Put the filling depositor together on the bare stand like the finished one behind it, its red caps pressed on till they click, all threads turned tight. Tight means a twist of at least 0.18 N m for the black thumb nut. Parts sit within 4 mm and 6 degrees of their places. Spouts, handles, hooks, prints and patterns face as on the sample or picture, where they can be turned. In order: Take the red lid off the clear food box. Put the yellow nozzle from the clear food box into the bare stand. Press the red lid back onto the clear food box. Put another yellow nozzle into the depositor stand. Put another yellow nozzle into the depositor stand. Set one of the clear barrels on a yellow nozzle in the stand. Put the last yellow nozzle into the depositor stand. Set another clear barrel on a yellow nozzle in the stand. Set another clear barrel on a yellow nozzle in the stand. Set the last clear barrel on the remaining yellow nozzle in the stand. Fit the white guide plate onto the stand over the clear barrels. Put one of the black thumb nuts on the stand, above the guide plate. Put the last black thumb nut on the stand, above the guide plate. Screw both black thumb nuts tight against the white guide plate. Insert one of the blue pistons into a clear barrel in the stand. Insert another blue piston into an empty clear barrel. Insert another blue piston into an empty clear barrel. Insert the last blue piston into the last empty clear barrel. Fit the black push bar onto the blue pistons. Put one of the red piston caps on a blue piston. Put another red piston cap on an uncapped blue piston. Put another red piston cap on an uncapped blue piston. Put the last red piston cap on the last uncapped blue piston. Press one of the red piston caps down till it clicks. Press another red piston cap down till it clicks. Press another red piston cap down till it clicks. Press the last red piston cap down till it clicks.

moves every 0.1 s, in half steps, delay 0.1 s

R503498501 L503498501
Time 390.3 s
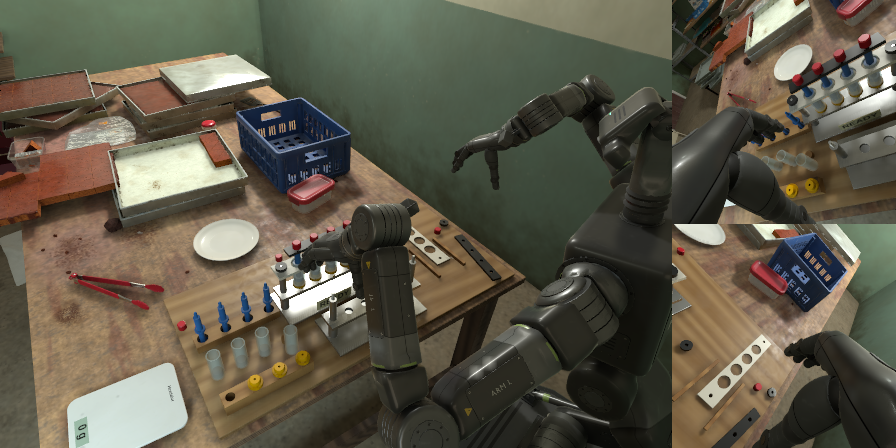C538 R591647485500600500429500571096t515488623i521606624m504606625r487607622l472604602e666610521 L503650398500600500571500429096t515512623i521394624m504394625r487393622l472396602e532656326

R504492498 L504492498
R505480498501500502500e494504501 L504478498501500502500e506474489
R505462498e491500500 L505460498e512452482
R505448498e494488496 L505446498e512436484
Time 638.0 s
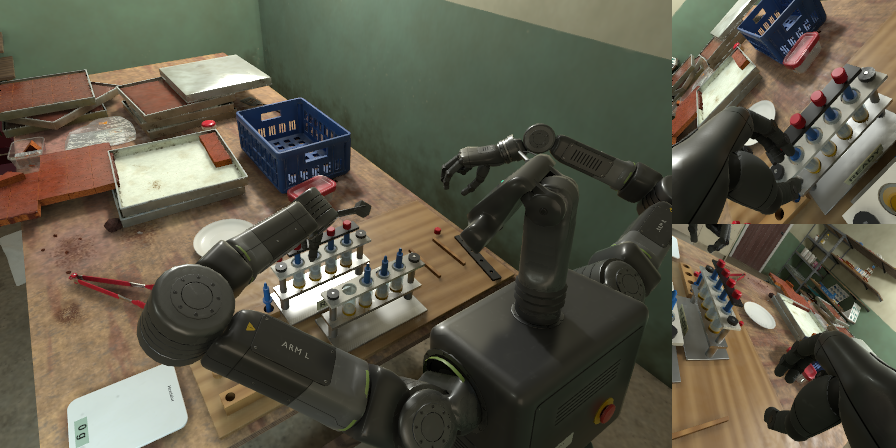C538 R580654483467594506407466517035t515521625i523572625m506572625r490540566l479539560e682634438 L484661429499600505530505405024t515472624i523434625m506433625r490459566l479461559e457601334

L393540506498472501500
L404560505500476500500e478546499
L429584503501482502500e477554508
L451600502501488502500e480554513
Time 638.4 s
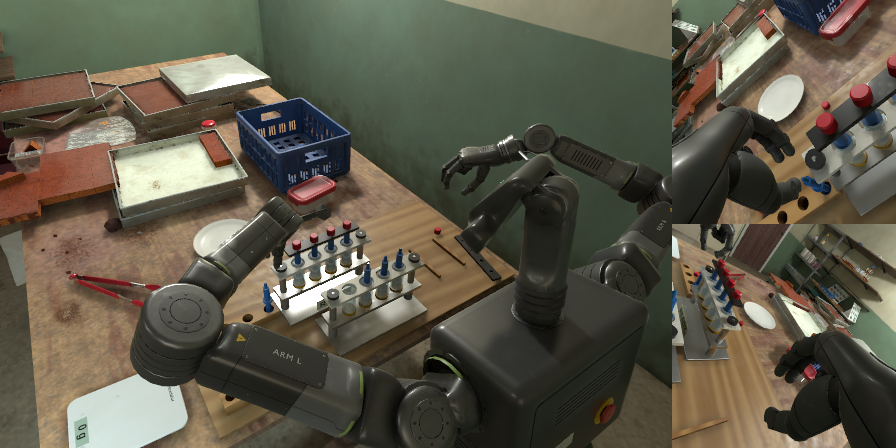C538 R580654483466594506407466517035t515521625i523572625m506572625r490540566l479539560e682634438 L464670431499600504546504411024t515472624i523434625m506433625r490459566l479461559e453608332

L477606502501494502500e482556519
L491600500e481562517
L501566497
hold
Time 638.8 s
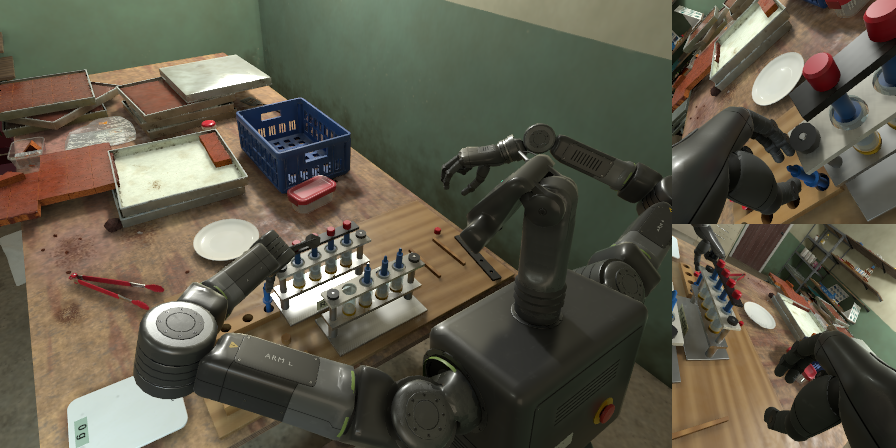C538 R580654483467594506407466517035t515521625i523572625m506572625r490540566l479539560e682634438 L459691431498600504550504413024t515472624i523434625m506433625r490459566l479461559e449620335

L502498499
hold
hold
L499512498
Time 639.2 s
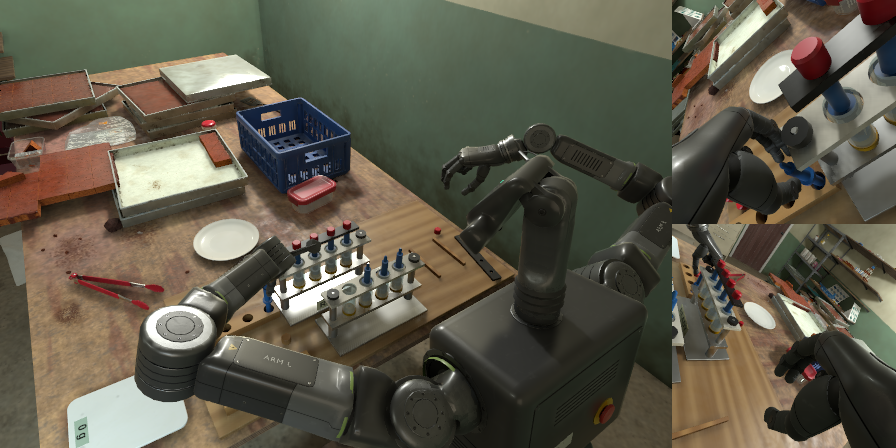C538 R580654483466594506407466516035t515521625i523572625m506572625r490540566l479539560e682634438 L459692431497600504550505413024t515472624i523434625m506433625r490459566l479461559e448622335

L500524496t500498500i500502500m500502500
L500524496t500496500i500504500m500504500
L500514496
Lt500496500i500504500m500504500
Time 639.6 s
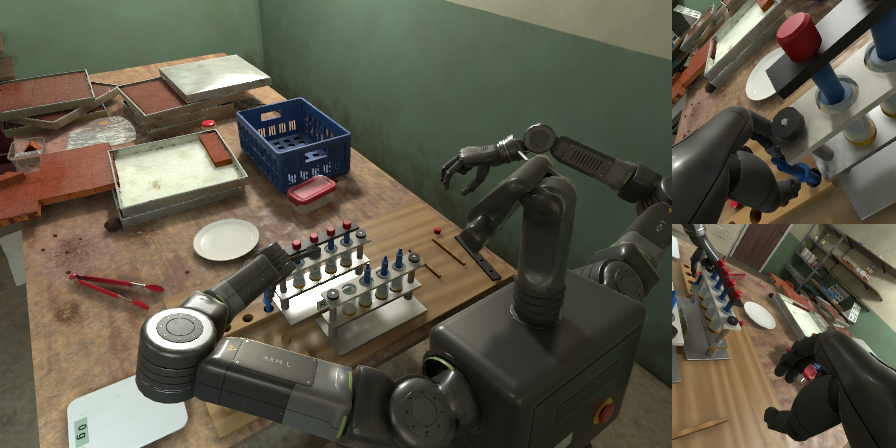C538 R580654483467594506407466517035t515521625i523572625m506572625r490540566l479539560e682634438 L459696431497600504549505413019t515470624i523436625m506436625r490459566l479461559e448624336

Lt500497500i500504500m500504500
Lt500496500i500504500m500504500
Li500501500m500501500
Lt502483494i499507497m499507497r500500498l500500499
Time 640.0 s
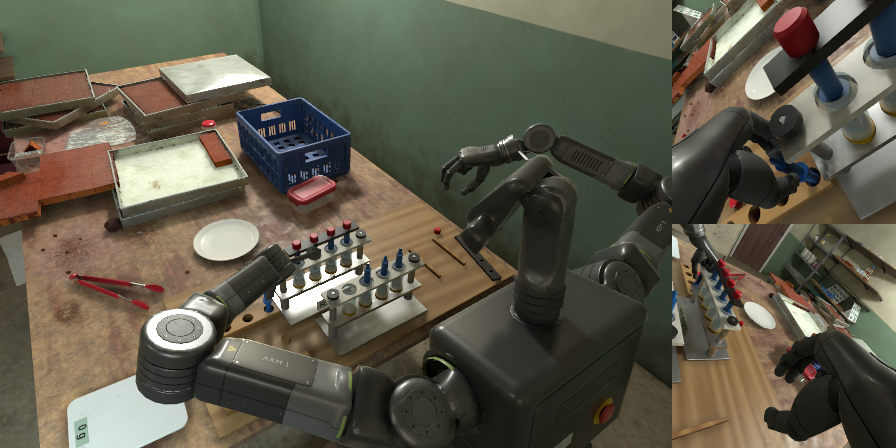C538 R580654483467594506407466516035t515521625i523572625m506572625r490540566l479539560e682634438 L459697431497600504550505413011t515466624i524441625m506440625r490459566l479461559e448625336

L499488498t504471486i498514494m499513493r500500497l500500497
L499466498t504469484i497516493m499515492l501500497
L502436499t504472487r500500497
L502410499r500500497l501499498e509460485
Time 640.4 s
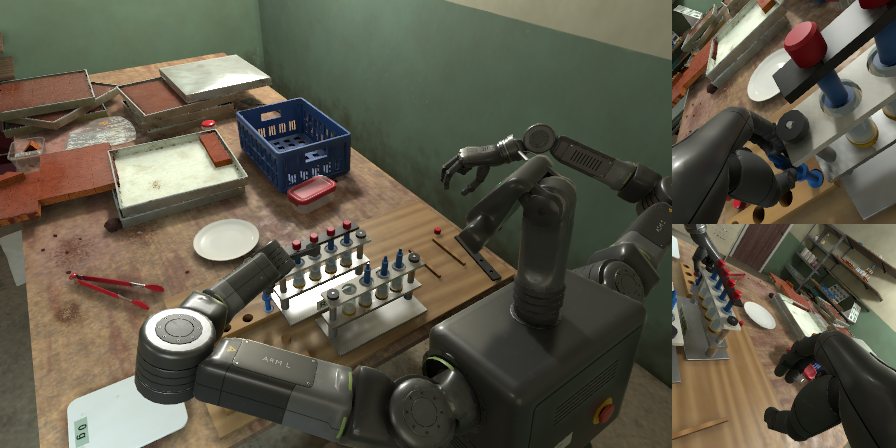C538 R579654483467594506407466516035t515521625i523572625m506572625r490540566l479539560e682634438 L459693431497600504550505413005t515461623i524441625m506441624r490460563l479461557e448624335

L501392497t504474488m500514493l501500498e511456486
L499382498t503476489i498515494m500513494r500500497l500500498e512454484
L505380496t503479491i498514495m500512495l500500498e514456487
L514378496499504498500t503480492i498512496m499511495r500499497l500500498e517454488
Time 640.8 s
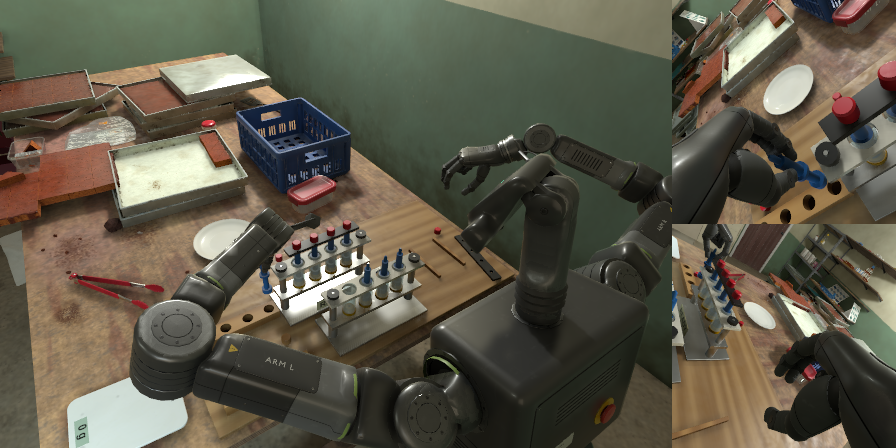C538 R580654483466594506407466516035t515521625i523572625m506572625r490540566l479539560e682634437 L459672431497600504550505413005t515462623i524442625m506441624r490460560l479461554e450616332

L532384493499510498500t502482493i497511496l500499498e517456490
L552392488500516500500t502484494i497510497m499509496
L575412482501522502500t502486495i498509497m500508497r499499498
L596440475500528500500t502487495i498508497m500507497l500499499
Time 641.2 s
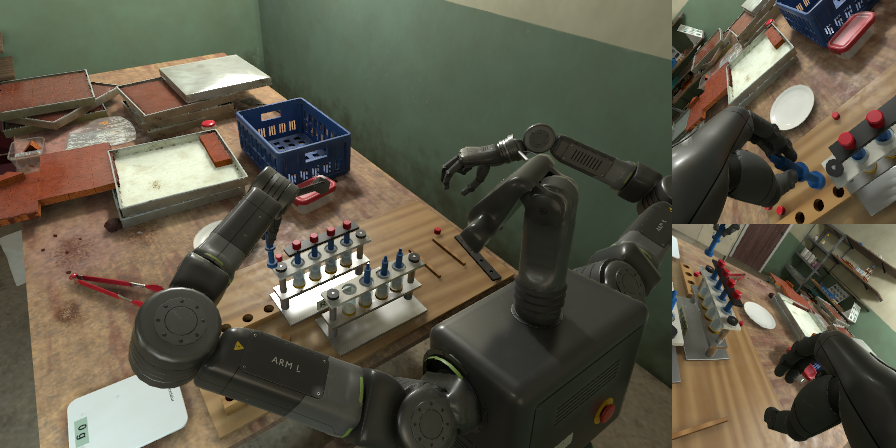C538 R580654483466594506407466516035t515521625i523572625m506572625r490540566l479539560e682634438 L467649430498600504543505410006t514463623i523442625m506442625r491459557l479460552e453607330

L609470474500532500500t502488496m500506497r499499499
L615496473500534500500t502489496i499507497r500499499l500499499e508486503
L613518474500536500500t502487495i499507497e507490510
L612534472500536500500t502485495i499508497e504494514
